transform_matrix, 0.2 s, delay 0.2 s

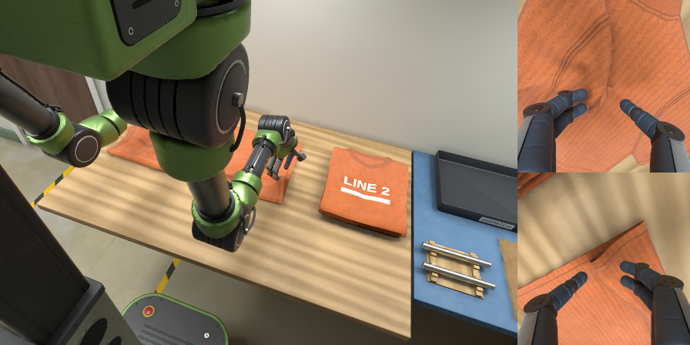R 569 -253 66, -1 0 -100, -93 36 1, 46, tips 0 -32 146, 12 31 146, -12 31 147. L 628 232 66, 0 0 -100, 83 56 0, 46, tips 0 32 145, 12 -31 146, -12 -31 146. Base. Camera -186 -394 843, 67 19 -72, 33 -94 6
right matrix: -0.362 -0.932 -0.007 0.569 -0.932 0.362 0.001 -0.253 0.001 0.007 -1.000 0.066; gripper: 0.046; thumb: 0.000 -0.032 0.146; index: 0.012 0.031 0.146; middle: -0.012 0.031 0.147
left matrix: -0.558 0.830 0.000 0.628 0.830 0.558 0.001 0.232 0.001 0.000 -1.000 0.066; gripper: 0.046; thumb: 0.000 0.032 0.145; index: 0.012 -0.031 0.146; middle: -0.012 -0.031 0.146
base: 0.000 0.000 0.000

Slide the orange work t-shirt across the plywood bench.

right matrix: -0.362 -0.932 0.004 0.573 -0.932 0.362 0.001 -0.248 -0.002 -0.004 -1.000 0.034
left matrix: -0.522 0.853 -0.001 0.622 0.853 0.522 0.001 0.228 0.001 -0.001 -1.000 0.034; gripper: 0.047; index: 0.012 -0.032 0.146
